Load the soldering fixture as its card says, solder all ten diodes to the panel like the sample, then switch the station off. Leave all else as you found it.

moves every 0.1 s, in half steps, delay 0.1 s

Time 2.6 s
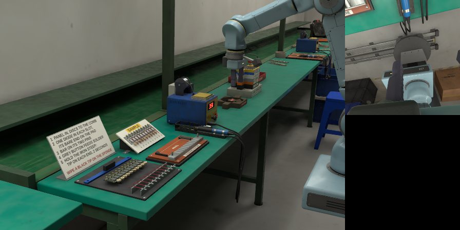C516 R559584641500600499546501589072e628505607

hold
B500504500
B500514500
B500527500
B500539500
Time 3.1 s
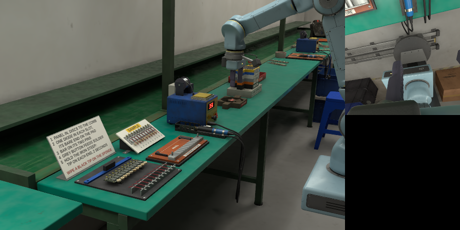C516 R557584637499600499546501589072e627505605

B500549500
B499556501
B499559501
B500558500
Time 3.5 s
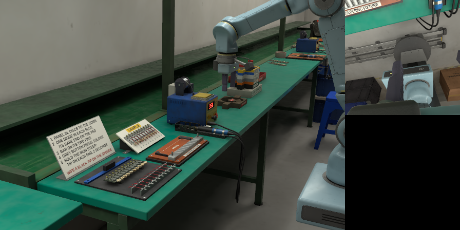C516 R546584614499600499545501589072e614505581

B500555500
B500548500
B500538500
B500527500
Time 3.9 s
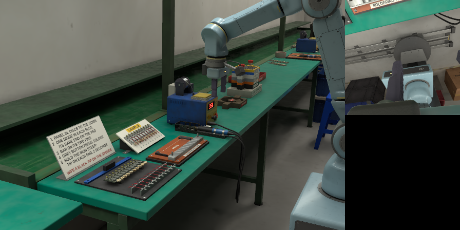C516 R537584597500600500545501589072e607505565

B500514500
hold
hold
hold
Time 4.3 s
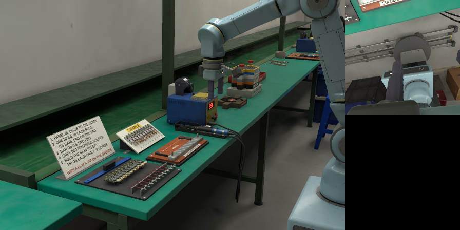C516 R535584592500600499545501589072e603505558

hold
hold
R492504495500504500492
R483508492500512500500
R467514485500520500500
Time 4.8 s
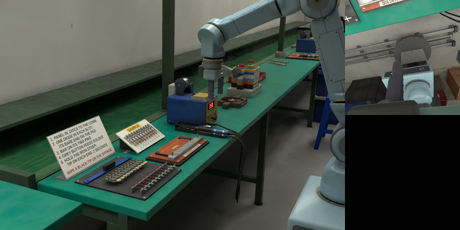C516 R534584592500600499547501588071e603505558

R454518479500528500500
R444522474500534500500
R444524474500534500500
R442526475500536500500
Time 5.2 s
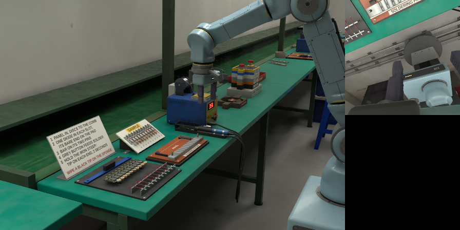C516 R523588587500600499566501575064e592509559

R442524475500536500500
R443524472501536502500
R443524472501536502500
R444524474500536500500
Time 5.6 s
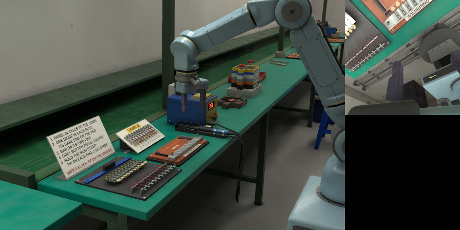C516 R512593582500600500582500557064e584513558

R444524474500534500500
R443526472500534500500
R442528475501536502500
R442530475501536502500
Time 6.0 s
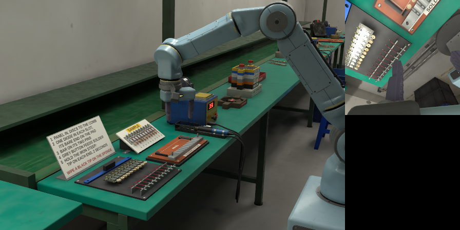C516 R498599575500600500595500530064e570522554

R443530472500536500500
R443532472500534500500
R444536474501534502500
R444536474501536502500
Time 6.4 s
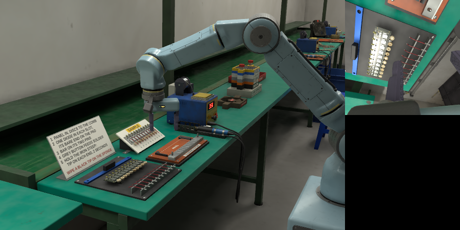C516 R485606569500600500600500503064e559531550

R441538473500536500500
R441540473498534501500
R444542474499534503500
R446542475501534502500
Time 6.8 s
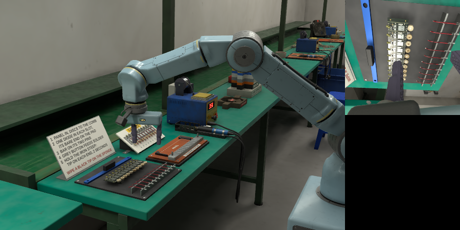C516 R474614564500600500598500479064e551541547

R450540477500530500500
R463530483500524500500
R476520489501514502500
R490508495501506502500
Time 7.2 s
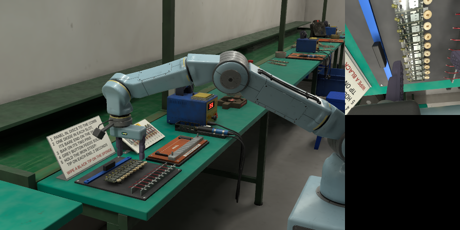C516 R463622559500600500590500456064e541556544

hold
R500500500
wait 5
R501500502
hold
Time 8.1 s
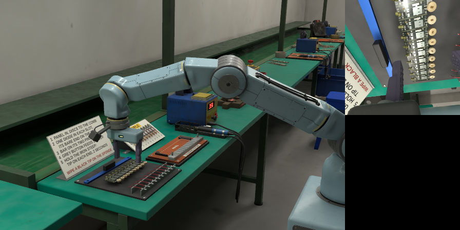C516 R462623558500600500589500455064e541557544

hold
hold
R500510500
R500522500498502501500
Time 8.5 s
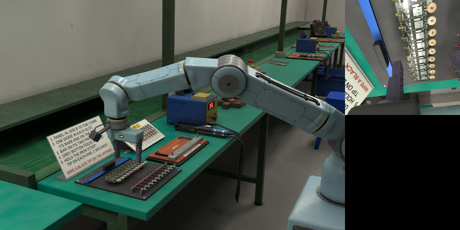C516 R462623559500600500589500455064e541556544

R501532497
R502534499
R503526498
R505514497
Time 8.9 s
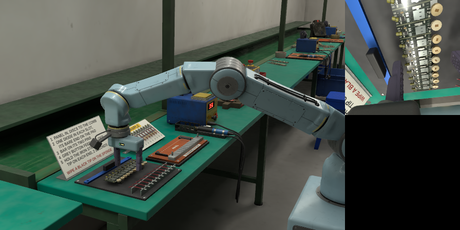C516 R463630558500600500589500454064e540558544

R505506497
hold
hold
R500498500500500500480
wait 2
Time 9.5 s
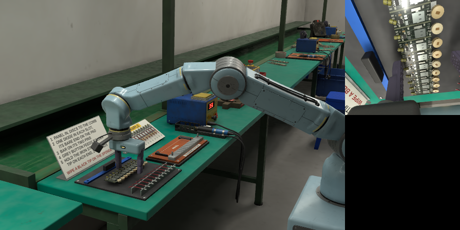C516 R463631558499600500589500454064e541558543

hold
hold
hold
hold
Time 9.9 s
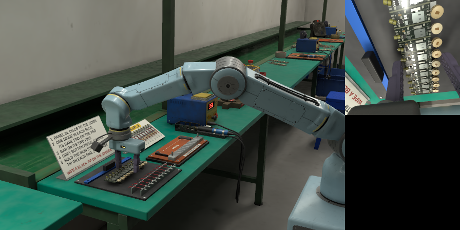C516 R463631558499600500589500454051e541558543

hold
hold
R500500500500500500490
hold
hold
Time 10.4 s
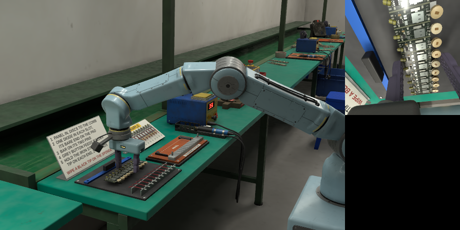C516 R463631558499600500589500454050e541557543

hold
hold
R500486500
R502470503
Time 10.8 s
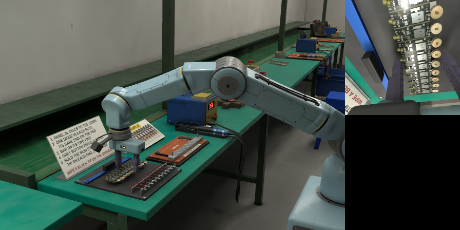C516 R463631558500600500589500454050e541557543

R511462517499500498500
R524468535497500495500
R543482558496500490500
R558498577494500487500
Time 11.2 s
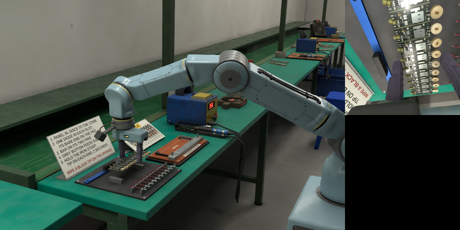C516 R467623563502600498589498455050e543553546

R564506587494500487500
R566506586494500487500
R565504585494500487500
R559506579494500487500
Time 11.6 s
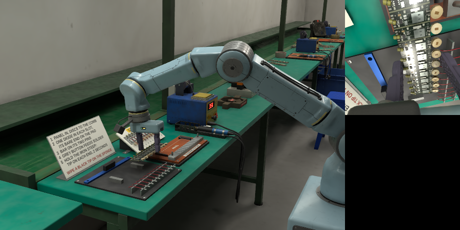C516 R483625584512599493588486455050e548547558

R543504558496500490500
R528500537497500495500
R512500516
R503500505
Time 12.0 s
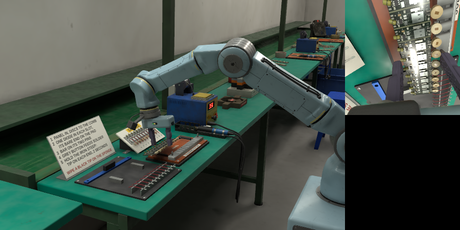C516 R489625593517598491588481456050e549547564

hold
hold
hold
R506502510
R515504524
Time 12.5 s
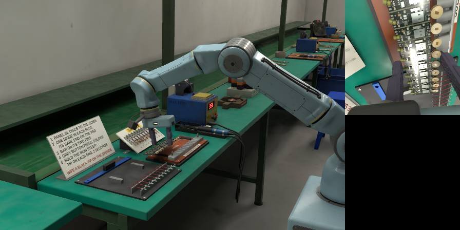C516 R490625594517598491588481456050e549547564

R527506547
R537508562502500499500
R540512567
R535514560
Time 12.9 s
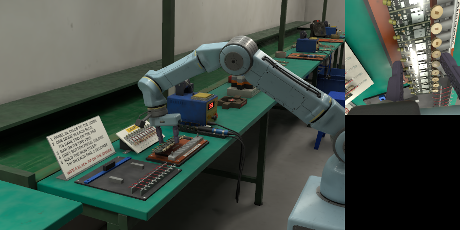C516 R497627606517598492588481456050e552546570

R527514542
R516512525501502502500
R506508510
hold
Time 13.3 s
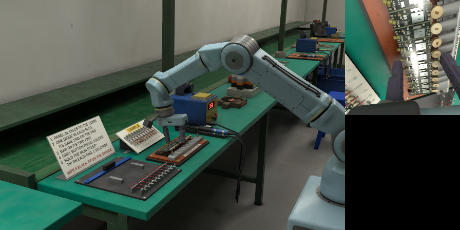C516 R501630613516598492587482455050e553546574

R500500500
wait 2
R500504500
R500508500500498500500
R500510500
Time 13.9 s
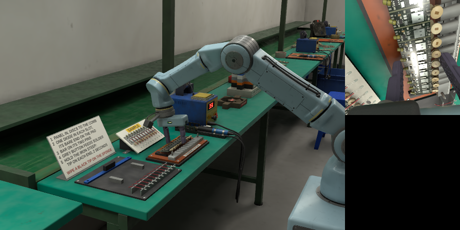C516 R501631613516598492588482455050e553546574

R500508500
hold
R500502500500500500510
R500502500500500500507
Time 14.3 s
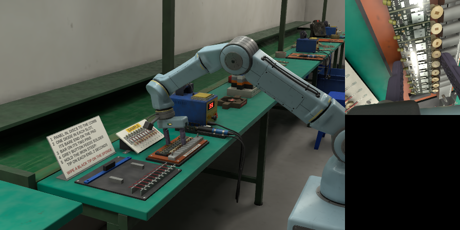C516 R501632613516598492588482455054e552547574

hold
hold
hold
hold
R497490502
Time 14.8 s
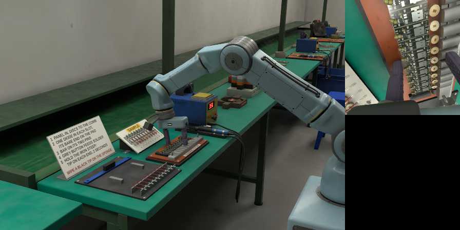C516 R501632613516598492588482455057e552547574

R497478502500500500460
R497464499500498500460
R497458495500494500460
R498470485498486501463
